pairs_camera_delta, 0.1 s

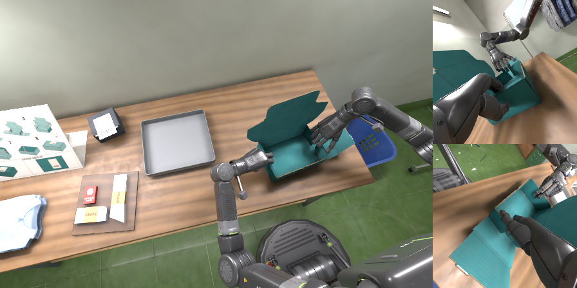R 465 -29 936, 23 24 94, -81 59 5, 0, tips 65 96 79, 23 81 104, 5 84 111, -13 78 105, -32 69 91. L 205 82 911, 53 14 84, -73 58 36, 5, tips 13 -39 121, 21 -59 124, 4 -60 124, -10 -43 56, -22 -42 51. Base. Camera 910, -3 -43 -90

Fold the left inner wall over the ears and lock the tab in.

R: position x=+0 y=+0 z=+3 rotation rx=+0.1 ry=+0.4 rz=-0.2 thumb thumb_x=+0 thumb_y=+0 thumb_z=+0 index index_x=+1 index_y=+0 index_z=+1 middle middle_x=+0 middle_y=+0 middle_z=+0 ring ring_x=+0 ring_y=+0 ring_z=+0 little little_x=+0 little_y=+0 little_z=+0 | L: position x=+1 y=+0 z=+1 rotation rx=+1.6 ry=+2.0 rz=-1.3 grip=-5 thumb thumb_x=+7 thumb_y=-29 thumb_z=-15 index index_x=+0 index_y=+18 index_z=-7 middle middle_x=+2 middle_y=+18 middle_z=-11 ring ring_x=+0 ring_y=+1 ring_z=+1 little little_x=+1 little_y=+0 little_z=+0 | base forward=+0 left=+0 turn_left=+0.0
